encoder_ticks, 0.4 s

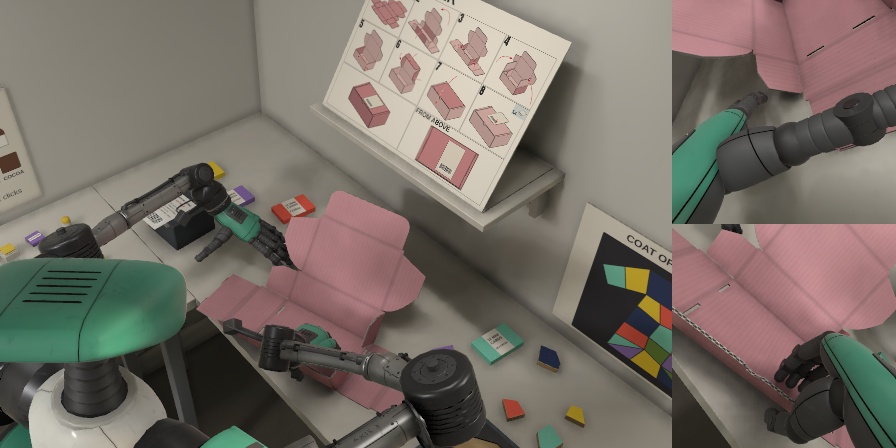R joints 110 29 -119 123 43 -67 103, 447 -16 847, 4 1 -100, 99 13 4, 30, tips 15 24 124, 21 67 125, 4 69 125, -13 70 122, -28 75 109. L joints 72 36 -58 43 99 -76 -78, 623 290 808, -1 3 -100, -27 96 3, 96, tips 122 -1 32, 27 -143 97, 4 -153 102, -18 -145 98, -40 -123 85. Torso joints 225. Base. Camera -201 -534 1972, 60 42 -68, 57 -82 0
3299,2381,689,3444,2533,1283,3218,30,15,24,124,21,67,125,4,69,125,-13,70,122,-28,75,109,2873,2462,1386,2538,3178,1185,1158,96,122,-1,32,27,-143,97,4,-153,102,-18,-145,98,-40,-123,85,225,0,0,2048

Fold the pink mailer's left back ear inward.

3299,2381,689,3445,2533,1282,3218,11,17,42,119,21,58,123,4,64,123,-13,67,122,-28,69,109,2873,2460,1387,2533,3179,1184,1155,96,122,-1,32,26,-143,97,4,-153,102,-18,-145,98,-40,-123,85,225,0,0,2048
